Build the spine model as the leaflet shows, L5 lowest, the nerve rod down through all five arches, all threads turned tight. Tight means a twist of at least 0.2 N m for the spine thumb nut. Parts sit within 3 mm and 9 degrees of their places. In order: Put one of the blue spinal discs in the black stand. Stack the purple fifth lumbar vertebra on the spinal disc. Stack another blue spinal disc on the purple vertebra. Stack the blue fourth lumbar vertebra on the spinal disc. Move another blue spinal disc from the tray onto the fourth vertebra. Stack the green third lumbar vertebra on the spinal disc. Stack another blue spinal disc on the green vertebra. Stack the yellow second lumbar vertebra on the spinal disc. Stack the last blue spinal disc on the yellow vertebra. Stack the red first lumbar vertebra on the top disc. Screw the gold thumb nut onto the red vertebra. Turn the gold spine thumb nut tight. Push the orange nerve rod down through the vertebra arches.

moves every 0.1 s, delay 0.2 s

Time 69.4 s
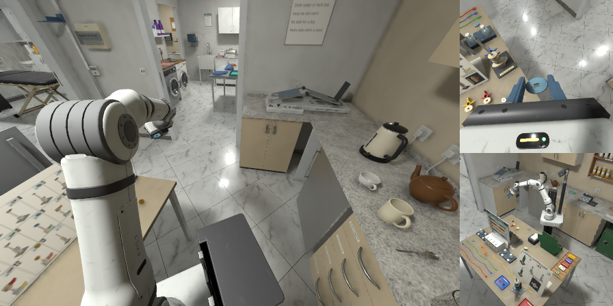C540 R408604412448574542562500578043e449532300 E388539

E534500
E568500
E603501
E630501
E645501
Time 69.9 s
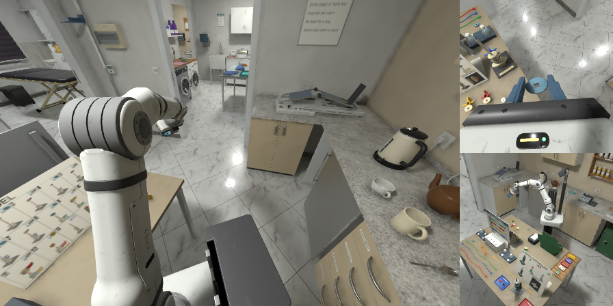C540 R427604421452574547570500571043e457532305 E394539

E646501
E633501
E608501
E572500
hold
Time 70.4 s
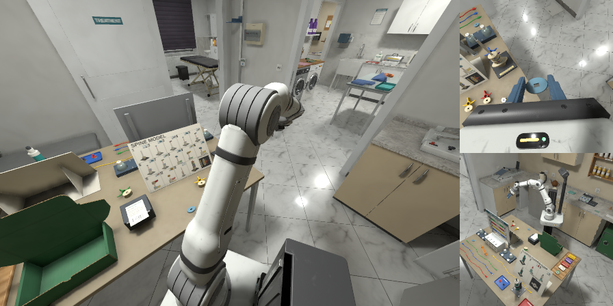C540 R568604424493574567599500510043e517532316 E433539

hold
hold
hold
hold
hold
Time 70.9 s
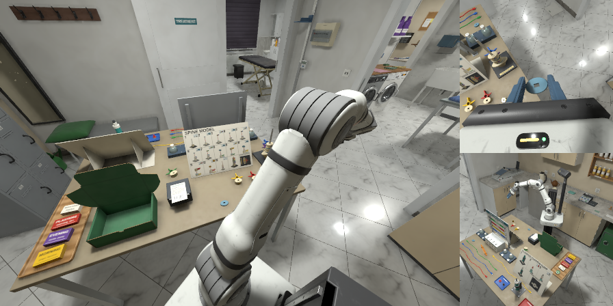C540 R614604401510574566599500485043e538532309 E448539

R495500506500499500500
R489500514500497500500
R481501525500496500500
R476502532500494500500
R471502539500493500500
R468501542500492500500
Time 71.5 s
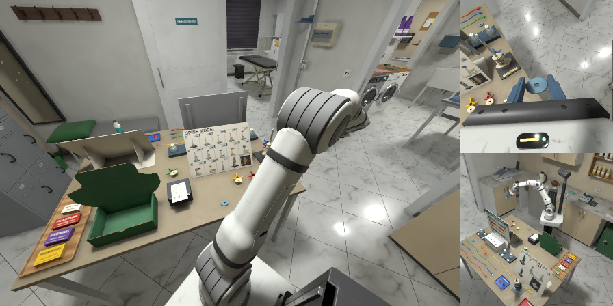C540 R609604408508574567599500489043e537532311 E448539

R467501544500492500500
R467501544501492501500
R467502544501492501500
R466502544501492501500
R466501544500492500500
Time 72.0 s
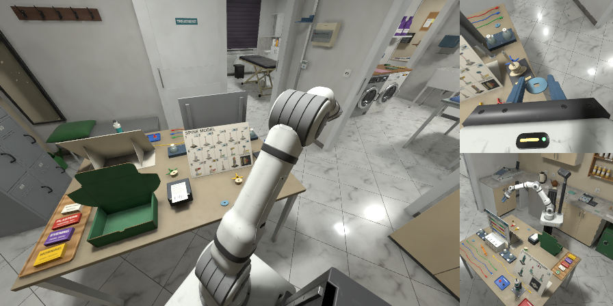C540 R593605429498574567600500503043e536536321 E448539

R467501544500492500500
R467502544500492500500
R467502543501492500500
R470501539501492500500
R474501534501493501500
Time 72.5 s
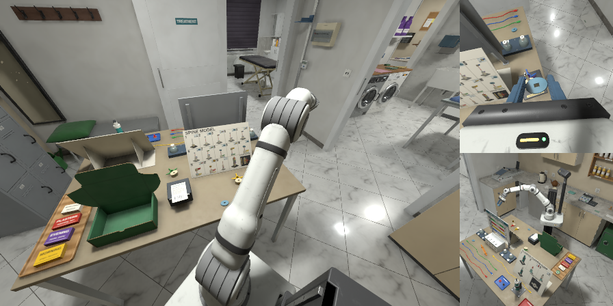C540 R576606451489575566599500517043e534544335 E448539

R481500525
R487500516500497500500
R493499508
hold
hold
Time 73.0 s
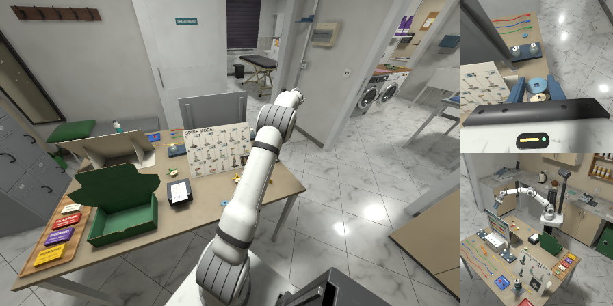C540 R566606465482574565597501526043e533552345 E448539

hold
hold
R502506495
R504513490
R505521486
R505525486
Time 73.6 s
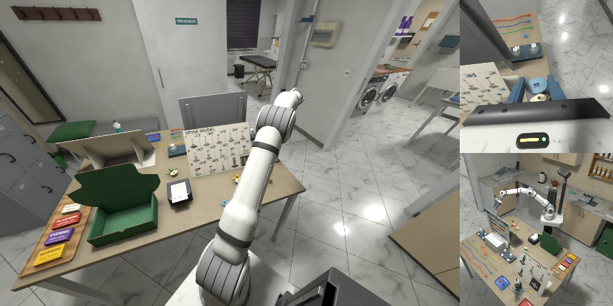C540 R566607465482574565597500526043e533553345 E448539

R503525491
R501521496
R500518500
R499516500
R500517499
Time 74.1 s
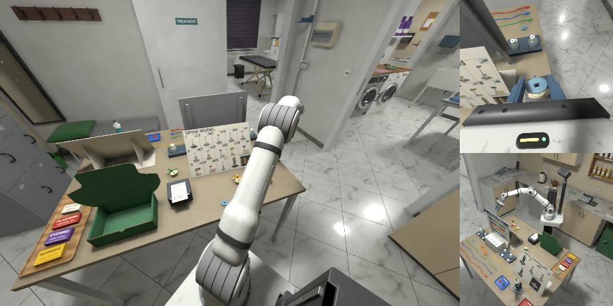C540 R568618460482574565597501526043e534551344 E448539

R500518499
R500525499
R501533499
R501539499
R501541499
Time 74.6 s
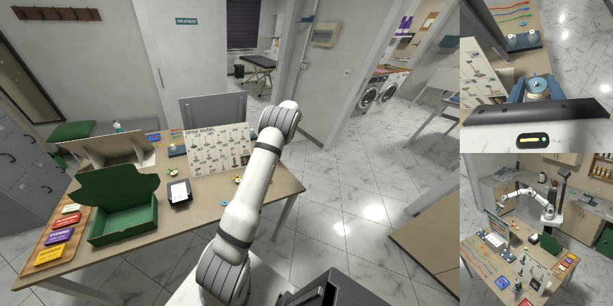C540 R568627460482574565597501526043e535554345 E448539

R501536499
R501528499
R501518499
R501512499
R501507499
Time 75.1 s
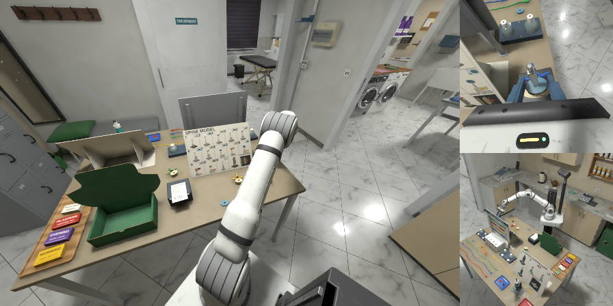C540 R568645460482574565597501526043e537560350 E448539

hold
hold
R501502499499500500514
hold
hold
hold
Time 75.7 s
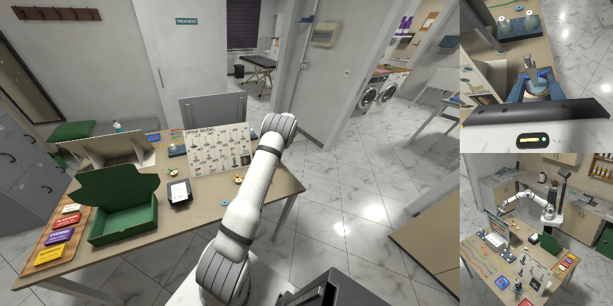C540 R568648460482574565597500526043e538561351 E448539

hold
hold
R501497495
R503495488
R504492476500500500507
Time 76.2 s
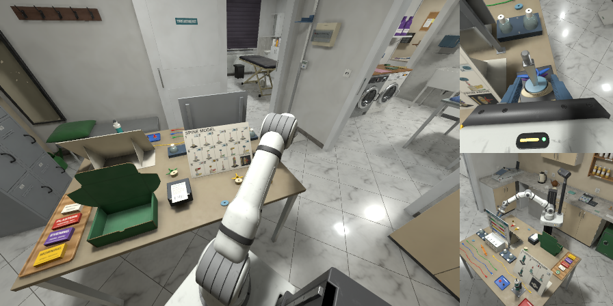C540 R568649460482574564597501526057e538562351 E448539

R503490465
R490490461500498500500
R470493464500497500500
R454497468500496500500
R448499471499495500500
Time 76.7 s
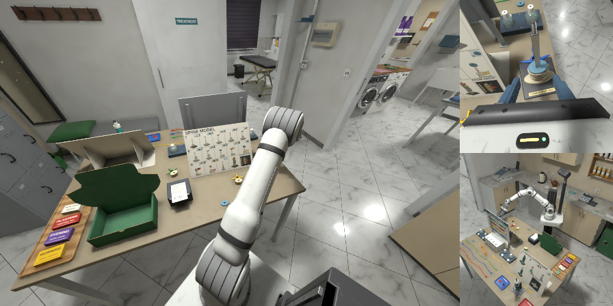C540 R568645447482574565596501527064e537552343 E448539

R448498471499495500500
R449499472499495500500
R448499472500495500500
R448499472500495500500
R448499471500495500500
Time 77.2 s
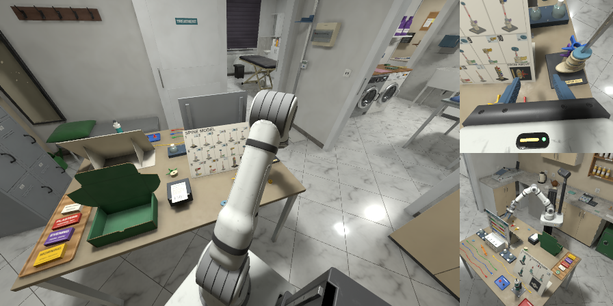C540 R544644432477574563594500533064e525539333 E448539

R448499471499495500500
R448499472499495501500
R449499472499495501500
R449499472500495500500
R448498471500495500500
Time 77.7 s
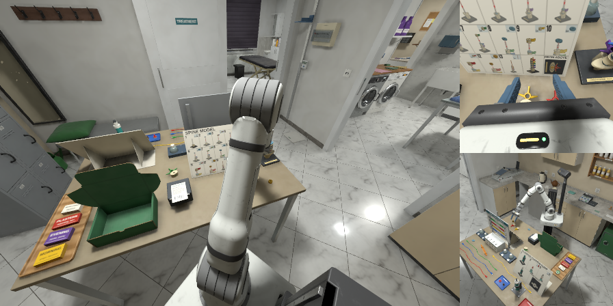C540 R520643419473574561592500540064e513530324 E448539

R448499472500495500500
R448499472500495500500
R447501475500495500500
R446503478499495501500
R444507483499495501500
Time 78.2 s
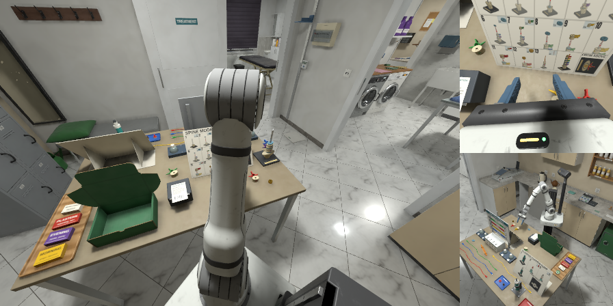C540 R491643403468574559588499548064e502524314 E448539

R444509488500495500500
R443513494500495500500
R444516501500495500500
R446519508500496501500
R448521513500496501500
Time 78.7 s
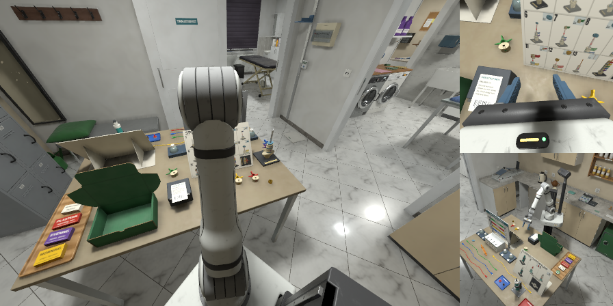C540 R464646396464574556583499555064e492524314 E448539

R450523518500496501500
R453526522500496500500
R454526525500497500500
R455526526500497500500
R457525525
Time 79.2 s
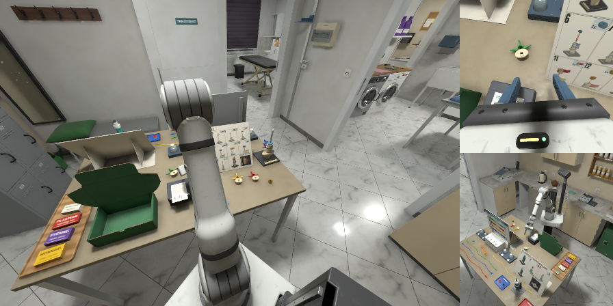C540 R438657402460574553580500561064e478533328 E448539

R462523523500498501500
R469518519500498501500
R478512514
R488507508501499500500
R495502504
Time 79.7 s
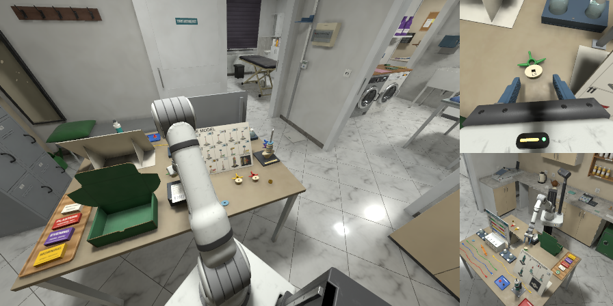C540 R417669414457575551577500564064e465546340 E448539

R499500501
hold
hold
R496505505
R493510510500499501500
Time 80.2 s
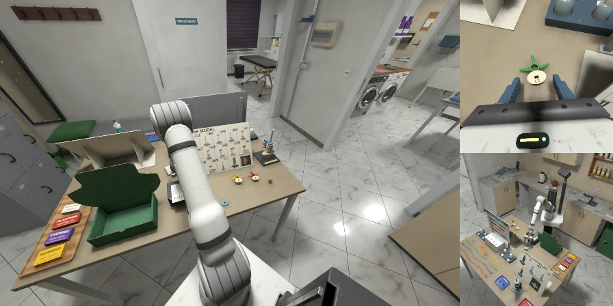C540 R414671416457574551576500564064e462549342 E448539

R491515512
R494515509501499501500
R496516505
R498515502
R499515501
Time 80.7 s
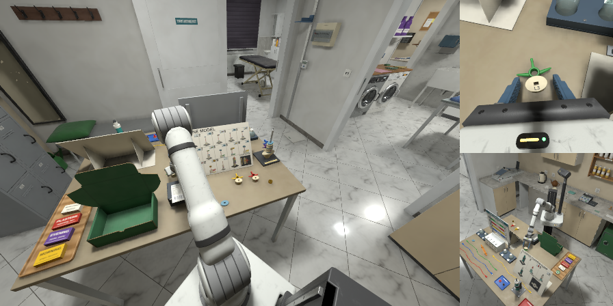C540 R411676420456574551576500565064e460554346 E448539

R499512501
R500508500
R500503500
hold
R500500500500500500460
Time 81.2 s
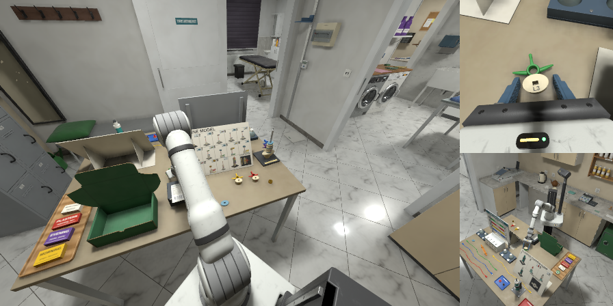C540 R410683420456573551576500565064e458559349 E448539

R500500500500500500460
R500499500500500500460
R500499500500500500460
R500499500500500500460
R500500500500500500490
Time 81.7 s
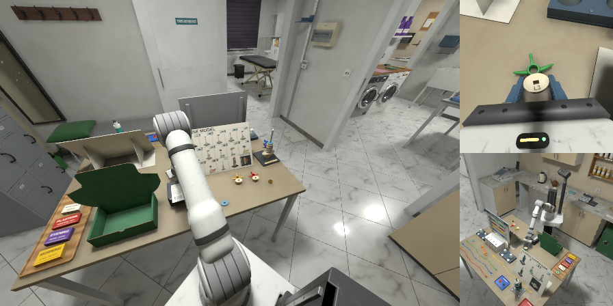C540 R410683420456573551576500565046e458559350 E448539

R500500500500500500490
R500500500500500500490
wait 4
R500490500
R501480500
R505466498
R511458495
R519452491500501500500
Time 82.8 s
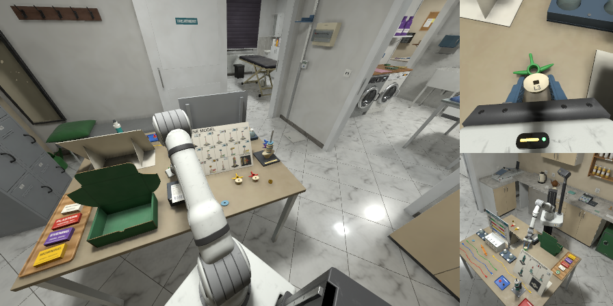C540 R410679420455573551576500565045e459557348 E448539

R528452487500502500500
R534455485500502500500
R537457485500502500500
R541460490500503500500
R545462495500503500500
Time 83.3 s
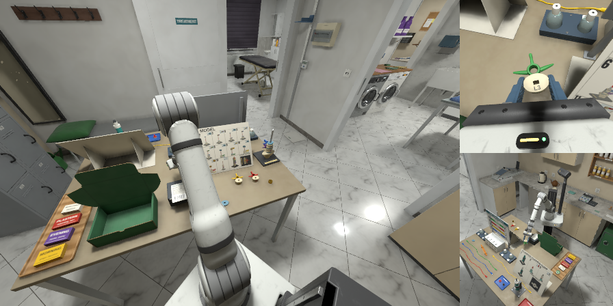C540 R419659416456573552577500564045e470540335 E448539

R549468503499503500500
R551473510499504500500
R552478516500505500500
R553482520500505499500
R554485522500504499500
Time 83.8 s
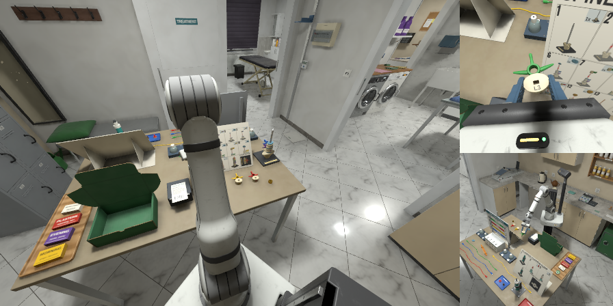C540 R441641414458573554579501561045e485528322 E448539

R554486523500504500500
R553485523500504500500
R553485523500505500500
R553486523500505500500
R553486523500505500500
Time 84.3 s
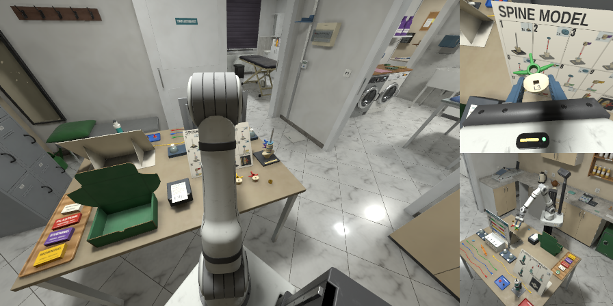C540 R470631425463574556584501554045e495527322 E448539

R553485522500504499500
R553485522501504499500
R554485523501505500500
R554486523500505500500
R553485523500505500500
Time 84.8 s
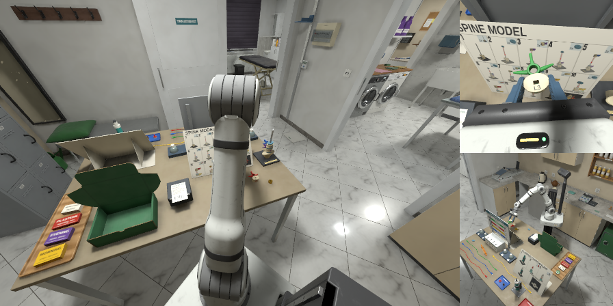C540 R497624436468574559588501548045e504530325 E448539

R553486522500504500500
R553485522500504500500
R554485522500504500500
R553485523501505499500
R553486523501505499500
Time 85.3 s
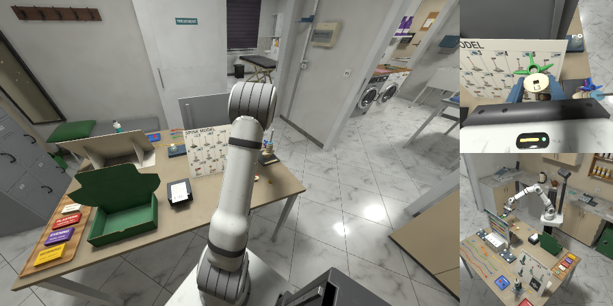C540 R524617448472574561591501541045e514535332 E448539

R553486522501505500500
R553486522500504500500
R549487521500504500500
R543488519500504500500
R532491513501503500500
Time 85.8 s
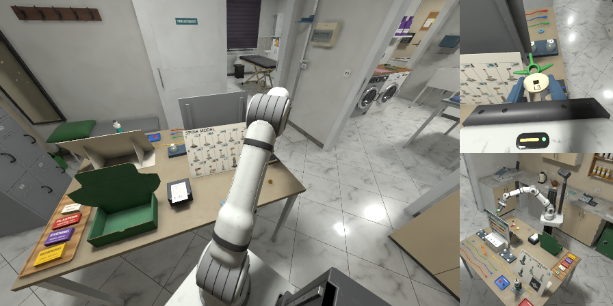C540 R551610459477574563594501534045e526545340 E448539

R522493508501502500500
R510496504
R503499502
hold
hold
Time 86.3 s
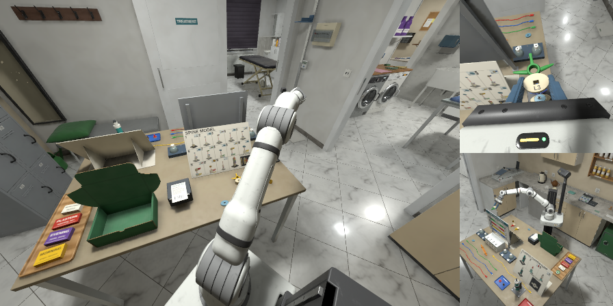C540 R565606465479574564596501530045e534554346 E448539

hold
R501505495
R503512490500501500500
R505519485
R505524484
R503524489
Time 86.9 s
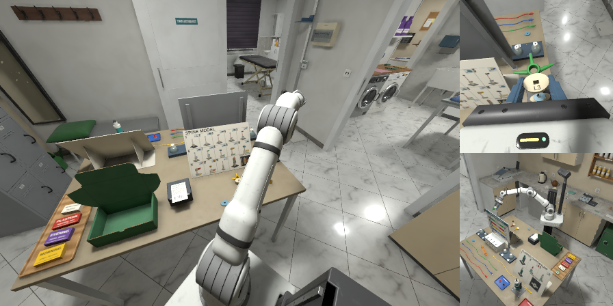C540 R566608463480574564596501529045e534553345 E448539

R502522496
R501519500
R500517500
R500514499
R500516499
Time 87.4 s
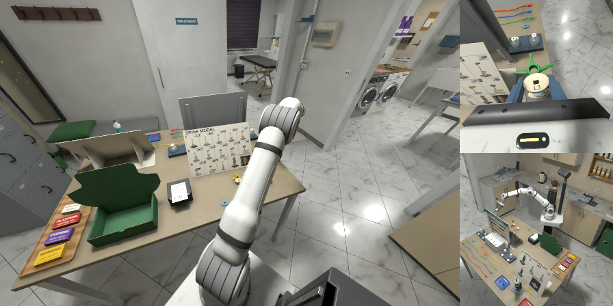C540 R568620459480574564596501529045e535552344 E448539

R500523500
R501529500
R501535499
R501538499
R501536499
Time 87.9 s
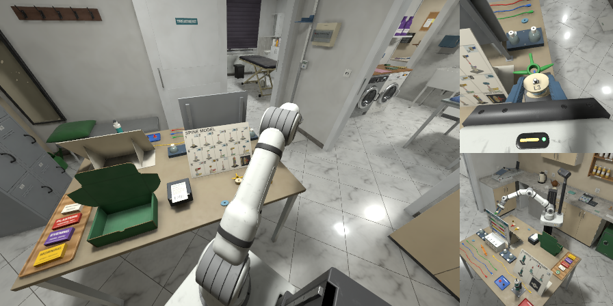C540 R568631459480574564596501529045e536555346 E448539

R501526499
R501517499
R501511499
R501506499
hold
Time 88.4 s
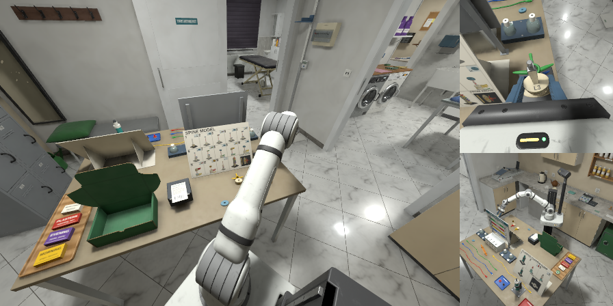C540 R568645459480574565596501529045e538560349 E448539

R501502499499501500500
hold
hold
hold
R501502499499500500514
hold
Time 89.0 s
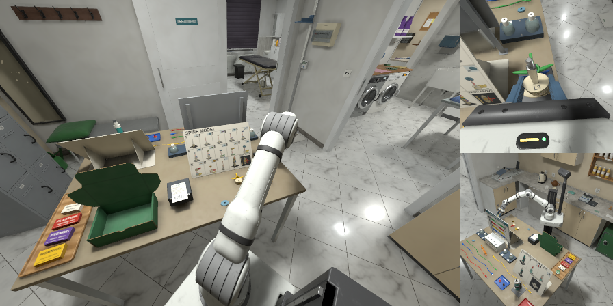C540 R568646459481574565596501528045e538560350 E448539

hold
hold
R500497496
R503495488
R505492475500500500490
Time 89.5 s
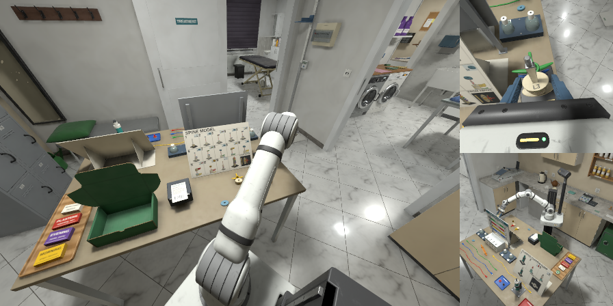C540 R568646459481574564596501528059e538561350 E448539

R505490461
R498490454
R487494454
R480498463
R482500474
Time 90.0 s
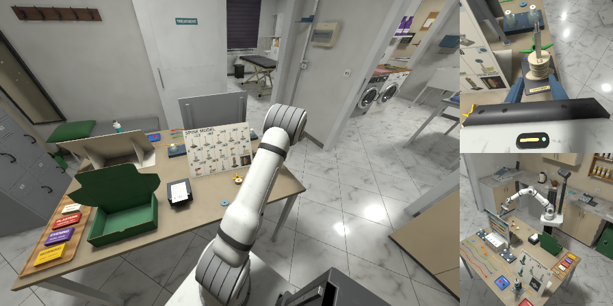C540 R569642443481574564596501528049e537551341 E448539

R489501484
hold
hold
hold
B499500501
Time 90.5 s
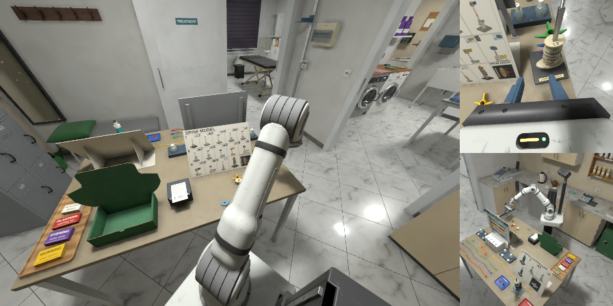C540 R563642433481574564596501528049e533542334 E448539

B497500504
B494500509
B490500516
B486500524
R500500500 B482499531
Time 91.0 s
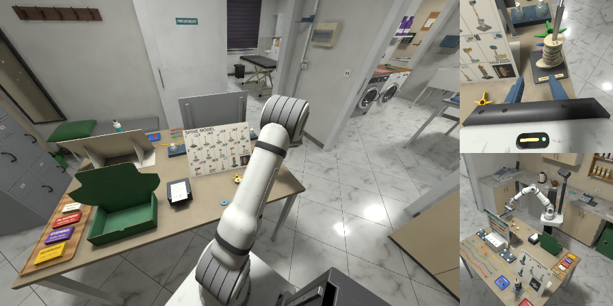C540 R563642433481574564596501528049e533543334 E448539

R499500500 B478499538
B475499544
B472498551
R499499500500499500500 B468498558
B465497564
